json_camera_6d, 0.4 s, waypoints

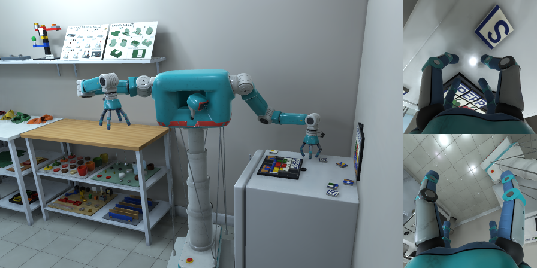R -431 -53 1569, 4 95 31, 99 0 -15, 126, tips 0 -73 123, 72 0 123, 0 72 123, -72 0 123. L 635 123 1837, 3 95 30, 95 6 -30, 56, tips 0 35 123, 35 0 123, 0 -34 123, -34 0 123. Base. Camera 756, -4 -95 -31
{"right": {"position": [-0.431, -0.053, 1.569], "rotation": [0.140, -0.316, 0.938, 0.989, 0.003, -0.146], "gripper": 0.126, "thumb": [0.000, -0.073, 0.123], "index": [0.072, 0.000, 0.123], "middle": [0.000, 0.072, 0.123], "ring": [-0.072, 0.000, 0.123]}, "left": {"position": [0.635, 0.123, 1.837], "rotation": [0.306, -0.299, 0.904, 0.952, 0.064, -0.300], "gripper": 0.056, "thumb": [0.000, 0.035, 0.123], "index": [0.035, 0.000, 0.123], "middle": [0.000, -0.034, 0.123], "ring": [-0.034, 0.000, 0.123]}, "base": [0.000, 0.000, 0.000]}

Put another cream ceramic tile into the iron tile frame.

{"right": {"position": [-0.431, -0.053, 1.569], "rotation": [0.140, -0.316, 0.938, 0.989, 0.004, -0.146], "gripper": 0.126, "thumb": [0.000, -0.073, 0.123], "index": [0.072, 0.000, 0.123], "middle": [0.000, 0.072, 0.123], "ring": [-0.072, 0.000, 0.123]}, "left": {"position": [0.716, 0.124, 1.831], "rotation": [0.262, -0.301, 0.917, 0.964, 0.046, -0.260], "gripper": 0.056, "thumb": [0.000, 0.035, 0.123], "index": [0.035, 0.000, 0.123], "middle": [0.000, -0.035, 0.123], "ring": [-0.034, 0.000, 0.123]}, "base": [0.000, 0.000, 0.000]}
